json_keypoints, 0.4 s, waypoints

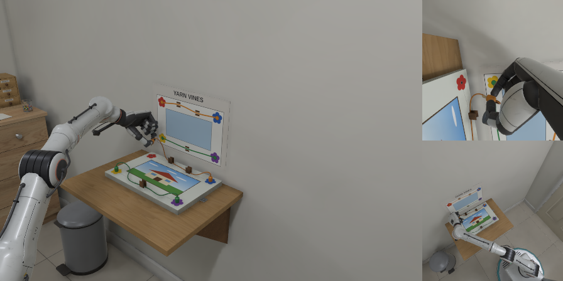R 843 299 113, 39 -57 -72, 88 45 12, 3, tips 26 49 154, 26 81 157, 9 64 89, -15 61 79, -31 59 72. Base. Camera -66 -666 690, 75 54 -39, 60 -80 4
{"arm": {"points": [795.8, 367.8, 199.7, 832.6, 294.1, 111.6, 852.5, 304.4, 114.3], "thumb": [26.0, 48.6, 154.5], "index": [25.7, 80.8, 156.6], "middle": [9.4, 64.1, 88.8], "ring": [-14.6, 61.4, 79.4], "little": [-31.2, 59.2, 72.2]}, "base": [0.0, 0.0, 0.000]}

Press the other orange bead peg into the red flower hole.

{"arm": {"points": [795.2, 375.3, 189.9, 823.8, 297.2, 102.9, 842.3, 304.7, 104.5], "thumb": [27.0, 57.6, 150.5], "index": [27.7, 71.8, 152.6], "middle": [9.4, 64.1, 88.7], "ring": [-15.1, 60.9, 79.2], "little": [-30.6, 59.2, 71.6]}, "base": [0.0, 0.1, 0.000]}
